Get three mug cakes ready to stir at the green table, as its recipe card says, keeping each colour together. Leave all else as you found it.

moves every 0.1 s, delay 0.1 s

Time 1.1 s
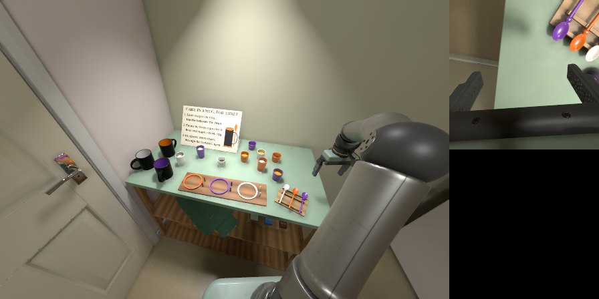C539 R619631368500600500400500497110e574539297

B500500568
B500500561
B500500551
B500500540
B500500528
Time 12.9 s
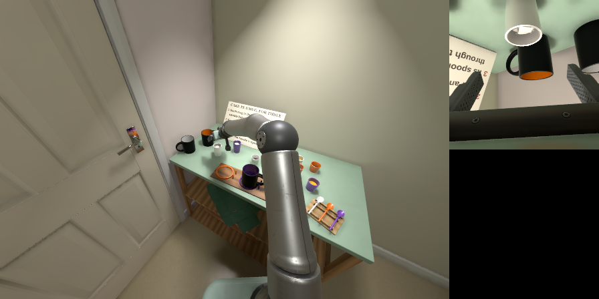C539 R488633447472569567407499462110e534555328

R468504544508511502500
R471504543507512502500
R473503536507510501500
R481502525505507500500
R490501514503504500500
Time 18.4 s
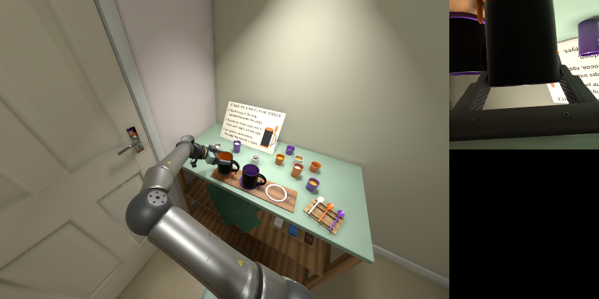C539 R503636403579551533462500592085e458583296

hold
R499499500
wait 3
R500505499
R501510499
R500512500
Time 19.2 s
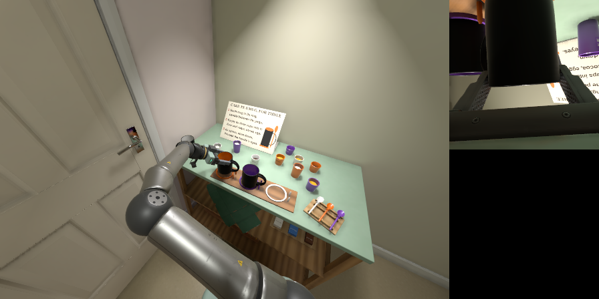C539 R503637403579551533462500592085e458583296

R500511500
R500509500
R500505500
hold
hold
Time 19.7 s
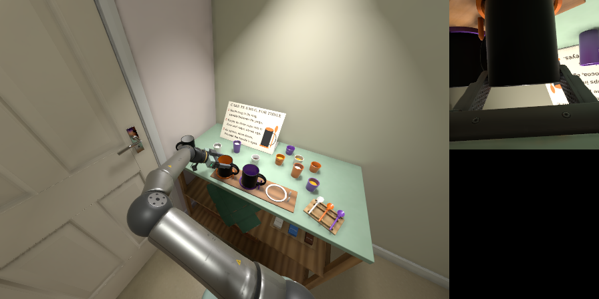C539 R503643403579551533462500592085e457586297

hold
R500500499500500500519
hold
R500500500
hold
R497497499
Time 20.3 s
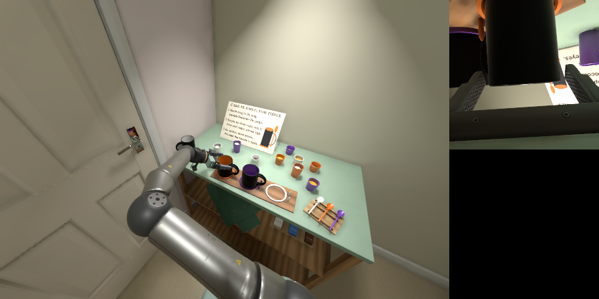C539 R503643403579551533462500592104e457586297

R492490497
R488486496499501503500
R485487496497504508500
R484490499496506512500
R485495504495506515500
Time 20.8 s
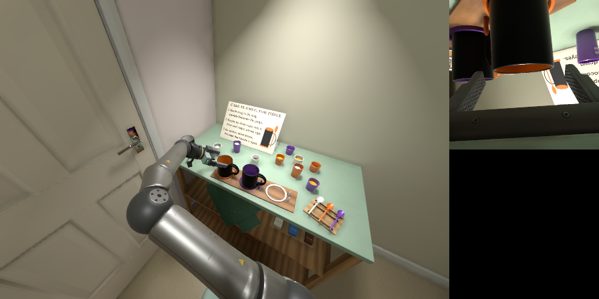C539 R497637401576558528465500594104e459582297

R486499508495507517500
R486500510495507517500
R486502511495507517506
R486502511496507518500
R485502512496507518500
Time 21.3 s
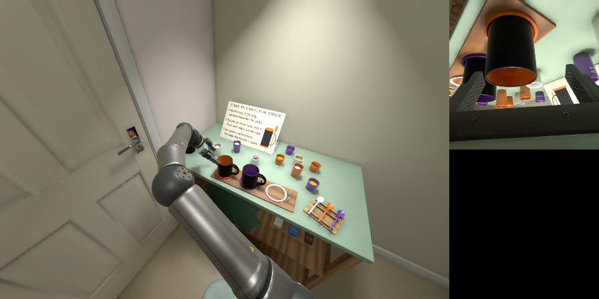C539 R489637406557581513478500598110e470575309

R484502512497507518500
R485503514497507518500
R485502514498507518500
R485502515498508518500
R484502514499508518500
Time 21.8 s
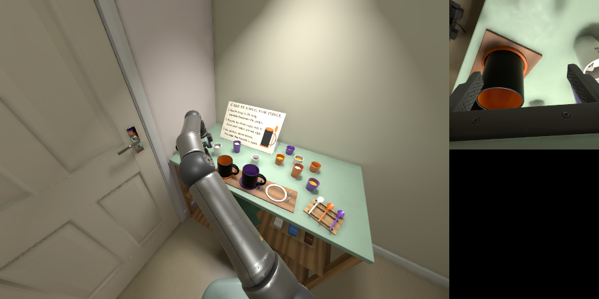C539 R480638413527596502492500600110e482576322

R484502515500507518500
R483502515500507518500
R484502517500507518500
R484501517501507518500
R484500516502507518500
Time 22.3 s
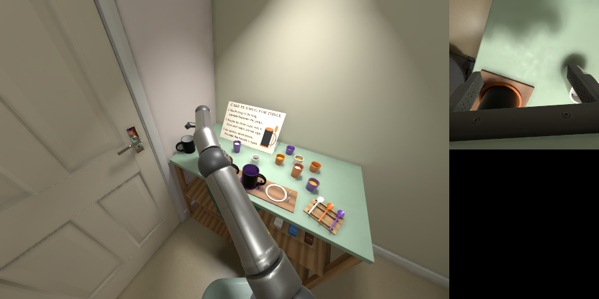C539 R471639422494600500506500600110e493580332

R484501517502507518500
R485501517503507518500
R485500517503507518500
R484498517503507518500
R485499518504507517500
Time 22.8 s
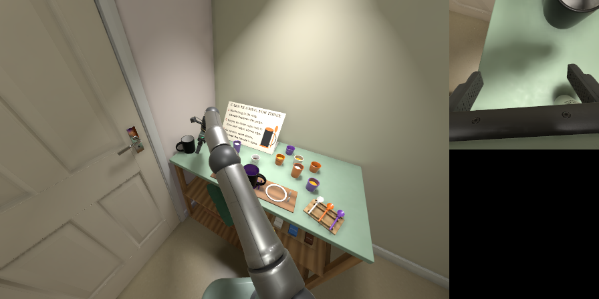C538 R462638431461592507519500598110e501581337

R485499518505508517500
R485498518505508518500
R486499518505507517500
R485498518506507517500
R485497518507507517500
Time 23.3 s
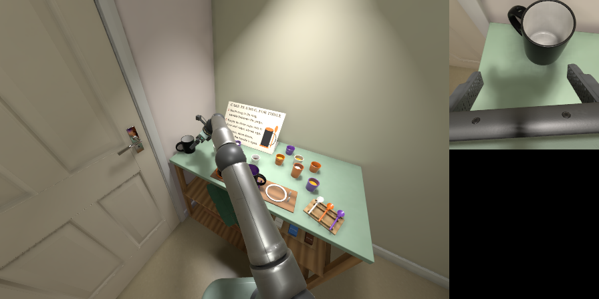C539 R454638441436574522533500595110e506581339

R487497518507507517500e504503503
R487497518507507516500
R487498518507507515500
R490497515507506513500
R493498510505504509500
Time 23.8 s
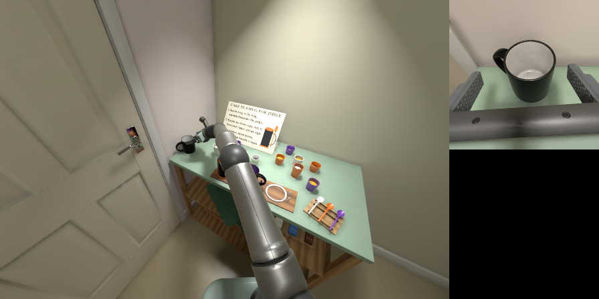C539 R447636450421548539545500589110e508584341

R496499506503502505500
R498500502501501502500
hold
R500499500
hold
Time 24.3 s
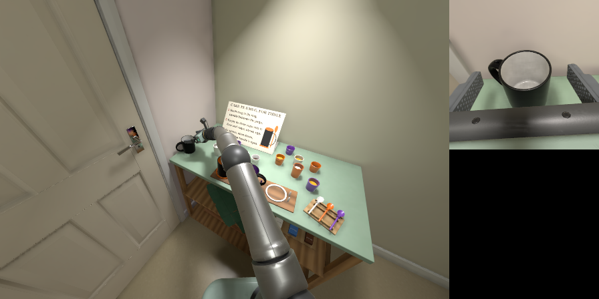C539 R445636453420541543547500588110e510585342

hold
R496505502
R490511505500500501500
R484519509
R481522511
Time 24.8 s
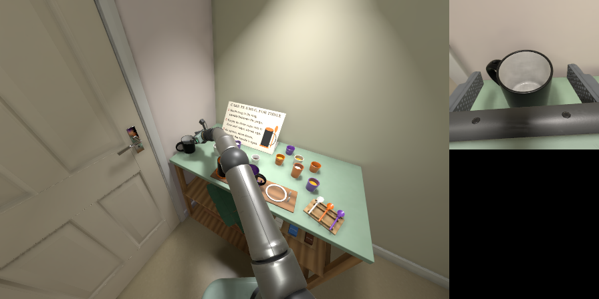C539 R442639454419541543547500588110e509589344

R484518508
R491510505
R497503502
R499502501
R500499500501500500500
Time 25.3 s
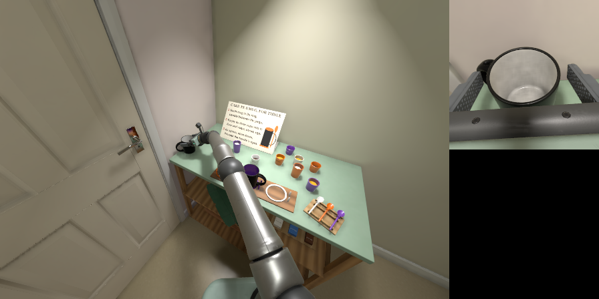C539 R437646457419541543547500588110e507603346

R500500500501500500460
R500500500500500500460
R500500500500500500460
R500500500500500500490
R500499500500500500490
R500492500500500500490
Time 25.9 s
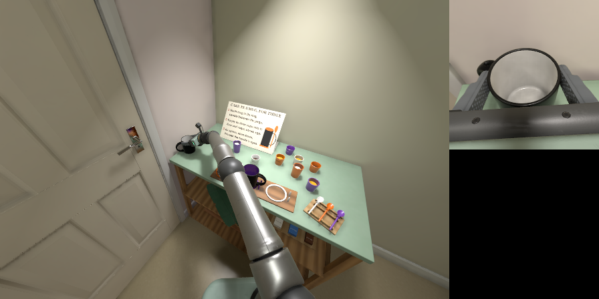C539 R437646457419540544547500588084e507603346

R501481500
R502464498500498500500
R504453496500497500500
R510448492500497500500
R517449487500496500500
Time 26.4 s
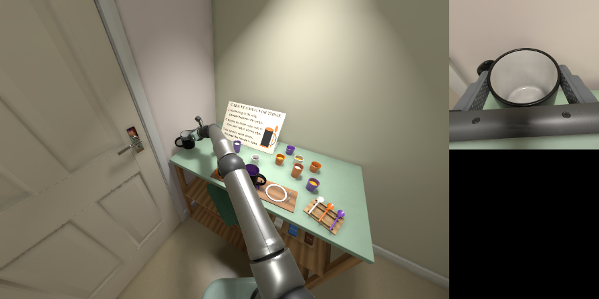C539 R438633456419541541545500589085e508596345

R527456481500496500500
R534465476500496501500e513449481
R539475471500496501500
R542485470500496500500
R544492468500496500500
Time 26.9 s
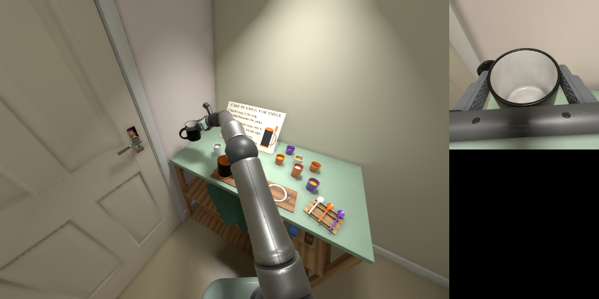C539 R453611445416541536539500592085e514570336

R545496468500496500500
R545497468500496500500
R545498468500496500500
R545498467500497500500
R546498468500497500500e516481483
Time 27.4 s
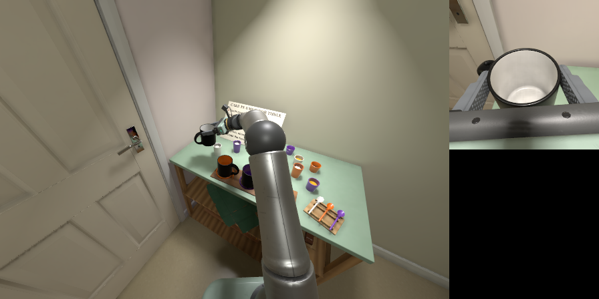C539 R477608428414541530533500595085e526553326

R546498468500496500500
R545498468500496500500
R546498468500497500500
R546498468500497501500
R546498468500496501500
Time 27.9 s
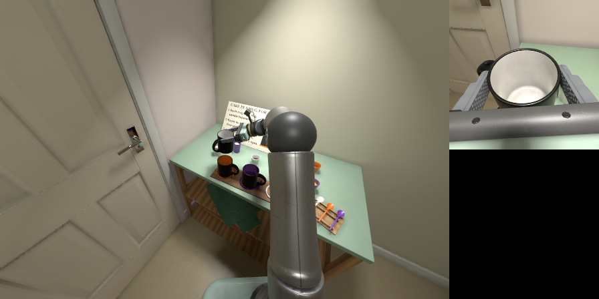C539 R502607410412541525527500596085e536543316

R546498468500496500500
R545498468500496500500
R545498468500497500500
R546498469500497500500
R546499468500496500500
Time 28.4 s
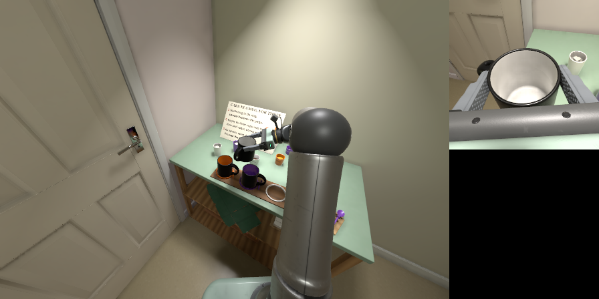C539 R527606393411541520521500598085e545539309

R546501468500496500500e514500498
R545504468500496500500
R544513469499496501500
R542523472499496501500
R534534477500496500500
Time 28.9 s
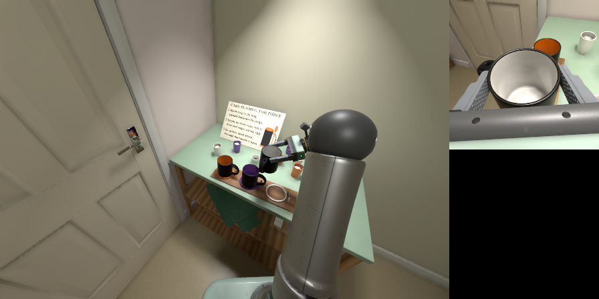C539 R552608375410541513515500599085e554539308

R526543481500496500500
R517548488500496500500
R509547493500496500500
R504537496
R501524499500499500500
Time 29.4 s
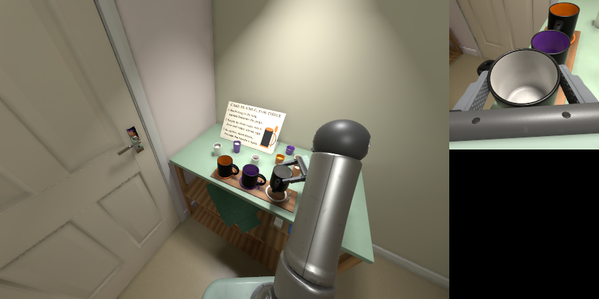C539 R564631366409541507507500600085e564549318

R500511500
R500503500
hold
hold
R500505500
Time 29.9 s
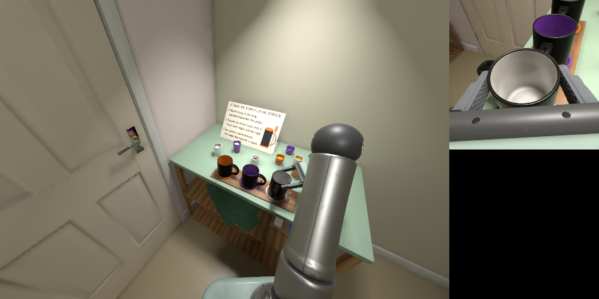C539 R565637366409541506506500600085e565553321

R500510500500500501500
R500513500
R500512500e500508508
R500508500
R500505500
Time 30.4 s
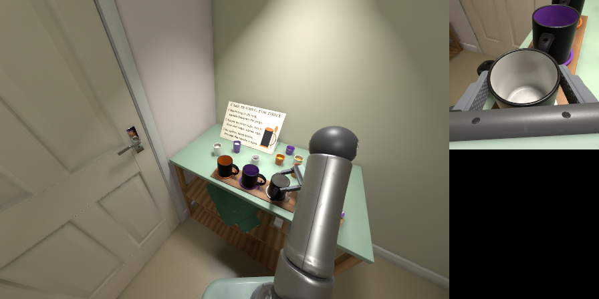C539 R564643366409540506506500600085e566556324

hold
hold
hold
R499501500499500500520
hold
hold
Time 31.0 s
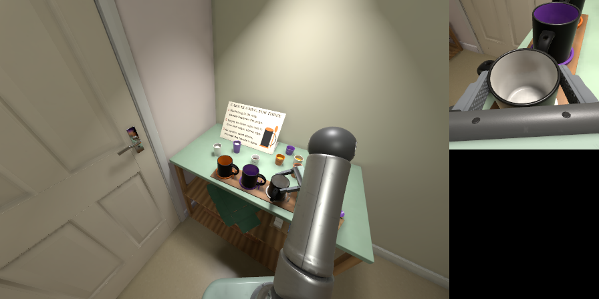C539 R564644366409540506506500600099e566557325

hold
R504496499
R509491499
R514487499500498498500
R517485498500496494500
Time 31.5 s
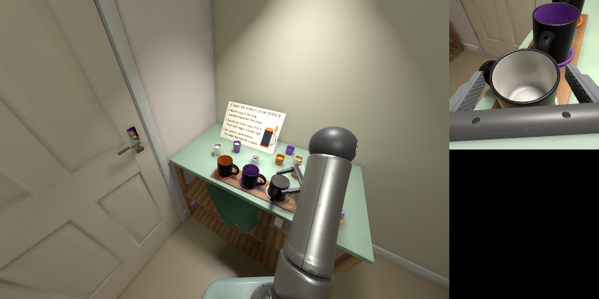C539 R566642366409540506506501600105e567557324

R514487498500493490500
R508492498500490487500
R504496500501489485500
R502498500502489485500
R499498500502489485500
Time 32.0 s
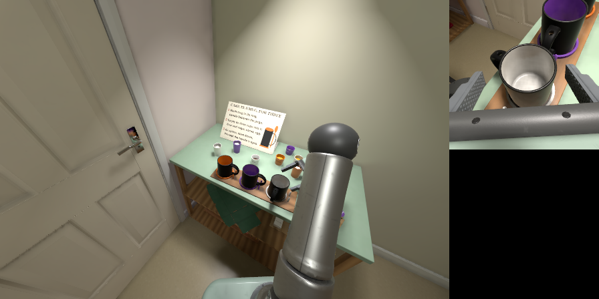C539 R572637365418557493492500600105e563552321

R498498501502489485500
R497498502503489485500
R496499502504489485500
R495499503504489486505
R496499503504490488500
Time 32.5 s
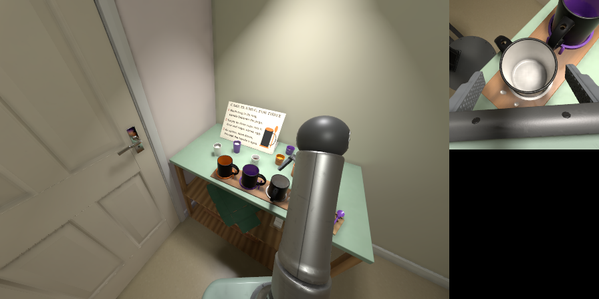C539 R571636366441579482471500596105e552546318

R496499503504492490500
R496499502504494491500
R497499502503496494500
R499499501501498498500
hold
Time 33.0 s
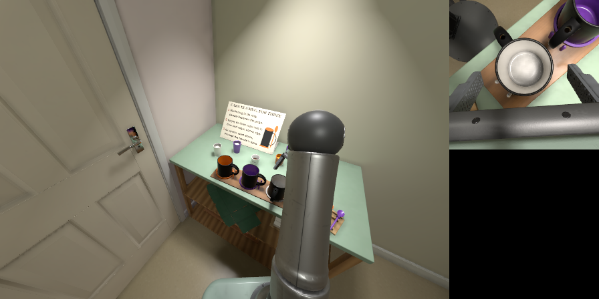C539 R569635367459589481458500591110e546542314

hold
hold
R498509499
R495518497
R492528496
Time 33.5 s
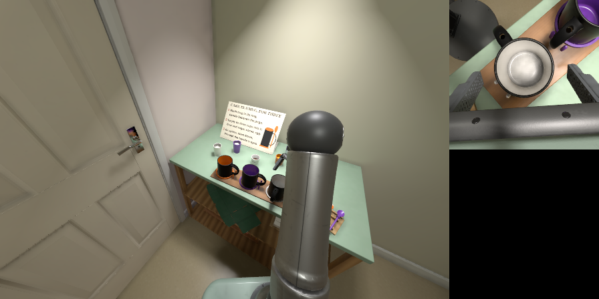C539 R568638367459589481457500590110e545542314

R490534495
R492528496
R495516498
R498506499
hold
